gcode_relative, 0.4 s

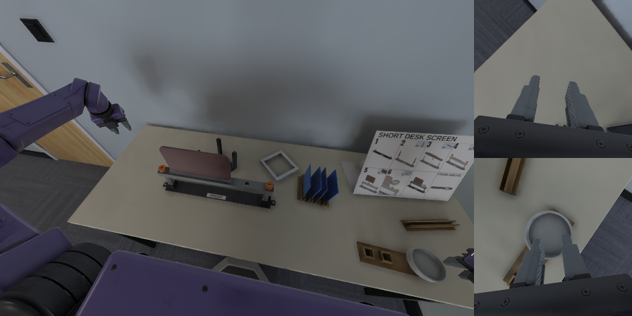R 269 -613 145, 22 -24 -95, -75 -66 -1, 27. L 545 583 244, 28 20 -94, 59 -81 1, 38. Base. Camera 123 13 707, 60 11 -79, 18 -98 0

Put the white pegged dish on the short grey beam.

T1 G91 G1 X-9.4 Y-10.7 Z-31.0 A-0.3 B-0.1 C-2.4 S27.4
